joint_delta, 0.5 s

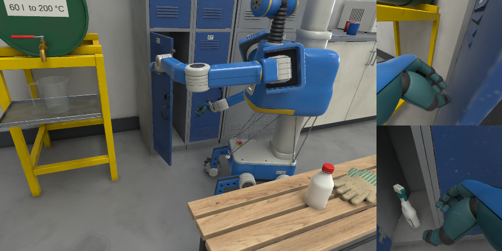R joints -27 36 -25 117 -41 -68 154, 376 -364 383, 74 2 -67, 3 -100 0, 52, tips 15 13 124, 21 81 126, 4 80 125. L joints 80 29 -71 80 88 -28 60, 606 -199 713, -28 -73 -62, -93 37 -1, 12, tips 15 -34 124, 21 -60 125, 4 -61 125. Torso joints 272. Base. Camera 441 1166 1098, -1 -88 -47, -100 -2 5

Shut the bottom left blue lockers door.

R500501501502502499498501t500499500i500500500m499500500 L478419521628038371999501t500500500i500500500m500500500 T499 B500500500
